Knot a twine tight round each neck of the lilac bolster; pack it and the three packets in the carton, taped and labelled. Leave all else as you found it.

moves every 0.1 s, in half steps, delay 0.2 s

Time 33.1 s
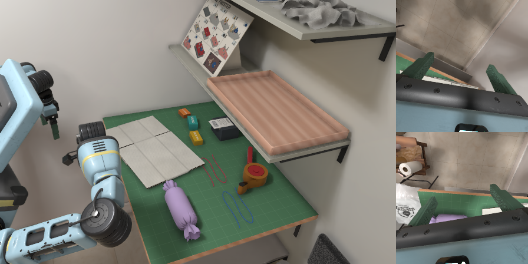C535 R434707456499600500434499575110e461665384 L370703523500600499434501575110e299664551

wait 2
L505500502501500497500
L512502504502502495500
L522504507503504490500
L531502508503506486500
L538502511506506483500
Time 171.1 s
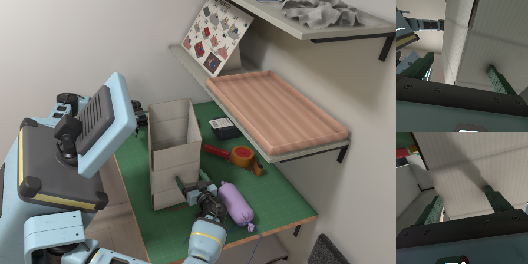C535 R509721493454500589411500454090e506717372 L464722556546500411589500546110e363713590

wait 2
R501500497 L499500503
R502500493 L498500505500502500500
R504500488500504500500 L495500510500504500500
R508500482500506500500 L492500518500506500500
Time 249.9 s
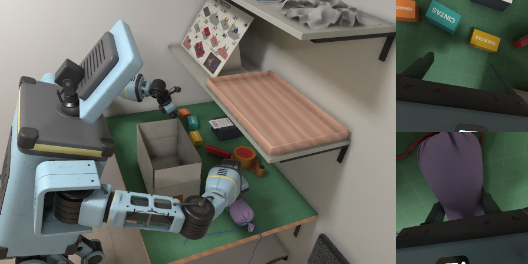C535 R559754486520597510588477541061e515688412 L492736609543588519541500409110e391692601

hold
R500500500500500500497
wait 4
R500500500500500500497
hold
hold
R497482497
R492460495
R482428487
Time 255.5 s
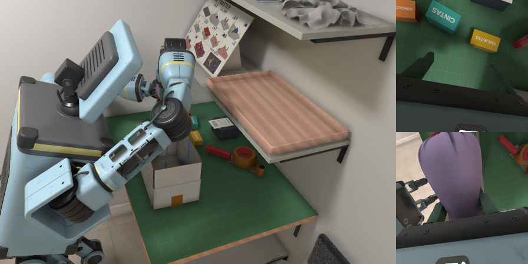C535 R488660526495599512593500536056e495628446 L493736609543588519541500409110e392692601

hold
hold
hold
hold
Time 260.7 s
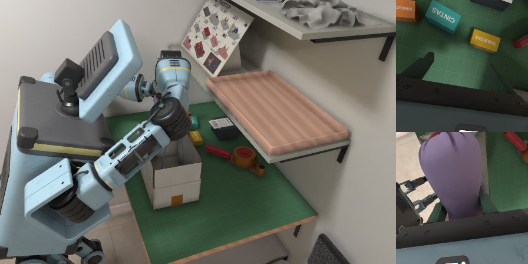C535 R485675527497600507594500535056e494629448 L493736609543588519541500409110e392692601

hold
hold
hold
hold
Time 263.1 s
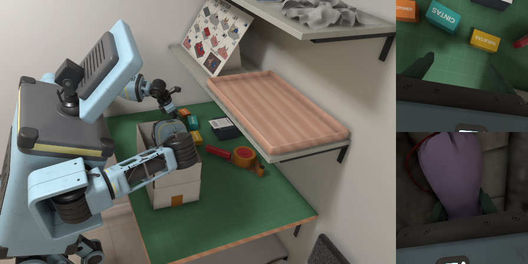C535 R481748522500600500594500535056e501662454 L493736609543588519541500409110e392692601

R500508500
hold
R500500500
hold
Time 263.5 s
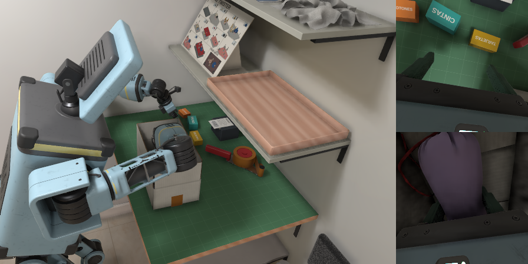C535 R481753522499600500594501535076e501666455 L493736609543588519541500409110e392692601

hold
hold
hold
hold
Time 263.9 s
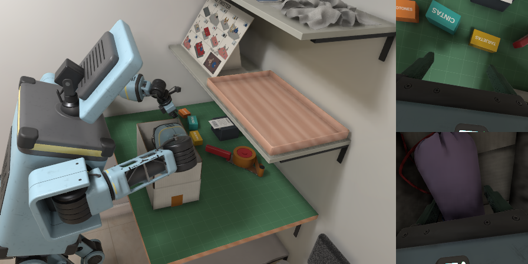C535 R481753522499600500594501535087e501666455 L493736609543588519541500409110e392692601

hold
hold
R500482500
R501460502
R501428502e501452491
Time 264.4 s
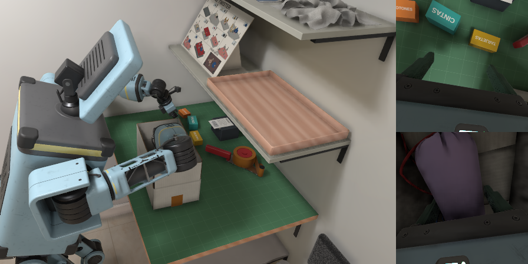C535 R481753522499600500594501535087e501666455 L493736609543588519541500409110e392692601

R501400504e499434485
R501382504
R501376504
R501376504
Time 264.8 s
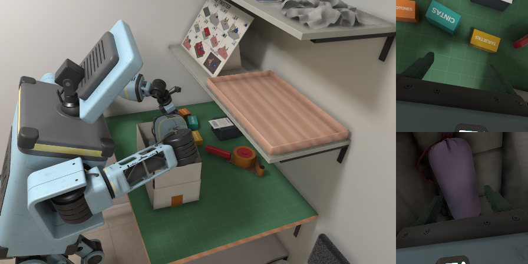C535 R481738523500600500594500535087e501656453 L493736609543588519541500409110e392692601

R503376503
R505380492505500502500
R511388477513500506460e509442439
R524418449528500511460e536456389
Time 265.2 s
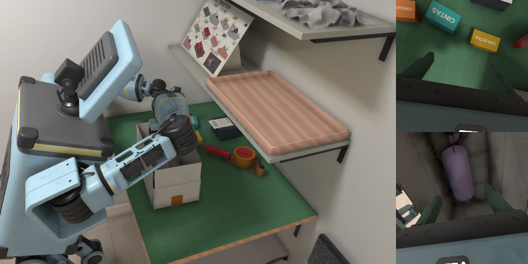C535 R482711523500600500594500535087e500642449 L493736609543588519541500409110e392692601

R533452422540498517460e558492346
R540476406546498519462
R541488404547498519500
R537492405548498521500
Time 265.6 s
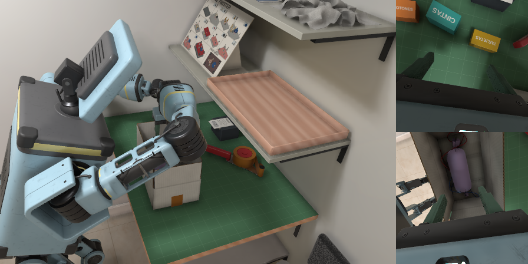C535 R486692513492598520593500536059e507634427 L492736609543588519541500409110e392692601

R538492401548498521500
R541490397551498522500e475592322
R542490395553496523500e449592329
R542490395551496522500
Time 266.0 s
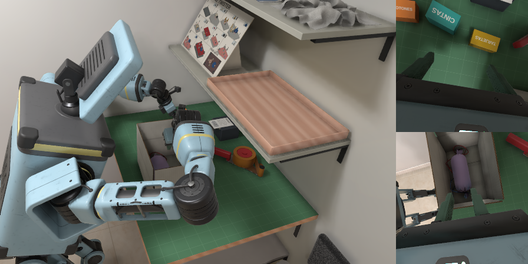C535 R495689492478582553593501537035e513650386 L493736609543588519541500409110e392692601

R541492397550498520500
R533490417542498516500
R524494444528498511500
R513496472515498507500
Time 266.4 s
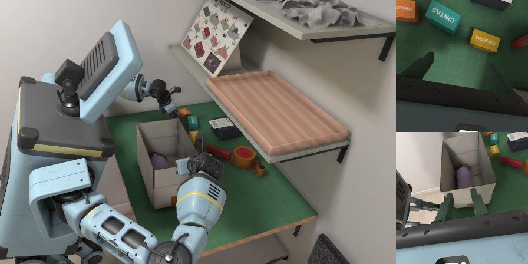C535 R504687469466551579592500539035e500668353 L493736609543588519541500409110e392692601

hold
hold
hold
hold
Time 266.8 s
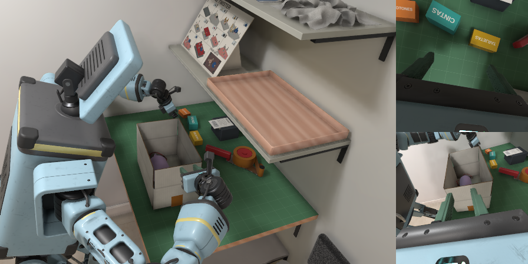C535 R508686461463537585592500540035e493672346 L493736609543588519541500409110e392692601

hold
B501501500
B509505501
B520511503
B526515503
B522513503
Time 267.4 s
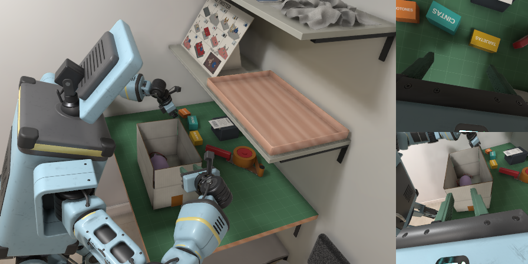C535 R508685462463537585592500540035e494672347 L493735610543588519541500409110e392692602

hold
hold
hold
hold
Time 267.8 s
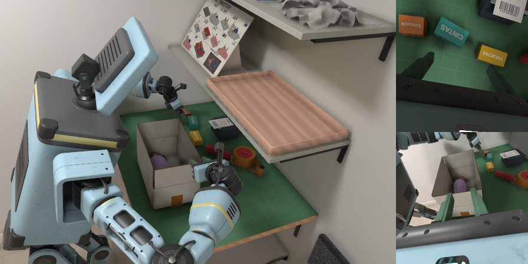C535 R515686474462538584591501541035e502672357 L499737621543588519541499409110e397692610

hold
hold
hold
hold
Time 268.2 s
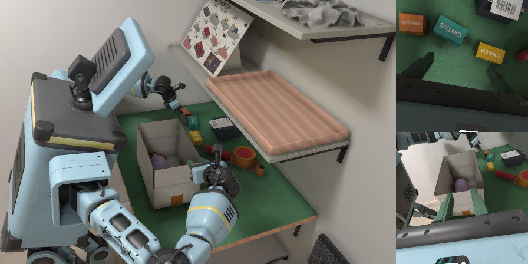C535 R514686471462537585591501541035e501672356 L498736619543588519541500409110e397692610

hold
hold
hold
Le500484504
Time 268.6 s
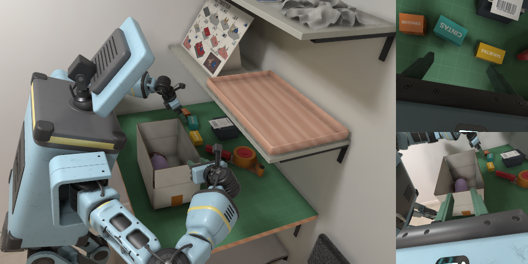C535 R514686471462537585591500541035e501672356 L498736619543588519541500409110e397692610

Le501468508
Le499466509
Le500470506
Le500470506
